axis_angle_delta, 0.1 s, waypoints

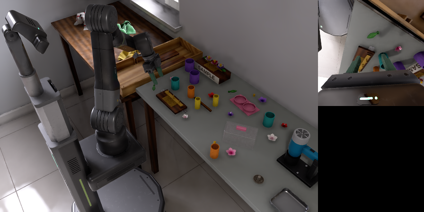R 431 144 87, 16 -27 -95, 85 52 -1, 63. Base. Camera -240 -916 1068, 39 62 -69, 82 -57 -5

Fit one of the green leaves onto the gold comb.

position: -0.3 1.4 -1.0; rotation: 0.03 0.01 1.00 8.8
base: 0.0 0.0 0.0
